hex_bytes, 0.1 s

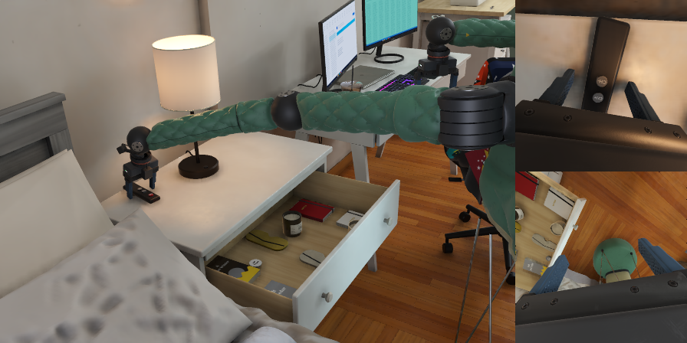R 546 599 1685, 0 100 0, 98 0 19, 110. L -452 857 1614, -18 97 18, 71 0 71, 80. Camera 1111, -3 45 89, 100 6 0

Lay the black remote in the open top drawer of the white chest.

8007FF8008008008000007F97F98047FD8157FEA26
